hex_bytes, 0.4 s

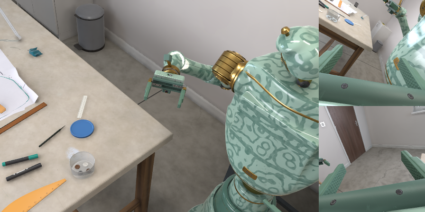R 86 843 871, -22 7 -97, -98 -2 21, 110. L 382 979 513, -61 7 79, 72 -38 59, 110. Camera 1191, 6 71 70, 100 -9 0

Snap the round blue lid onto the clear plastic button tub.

69A7F180E8008008000006BD789818800800800000
